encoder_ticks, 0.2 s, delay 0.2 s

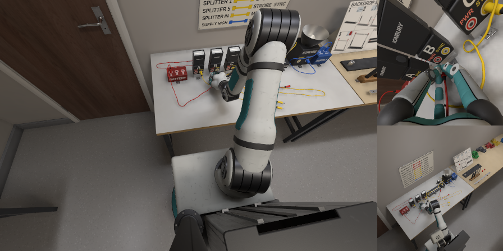R joints 16 45 122 -22 -55 -158, 681 -99 816, 92 6 -39, -39 26 -88, 8, tips 0 -3 148, 9 1 147, 12 12 146, -12 12 146, -9 0 147. Torso joints 614. Base. Camera 4 176 1539, 44 -7 -90, -17 -99 0
2233,2563,3437,1794,1418,245,8,0,-3,148,9,1,147,12,12,146,-12,12,146,-9,0,147,614,0,0,2048

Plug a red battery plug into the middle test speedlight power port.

2233,2563,3437,1793,1418,245,36,0,29,119,-35,11,106,-14,-20,112,15,-20,111,34,9,106,614,0,0,2048
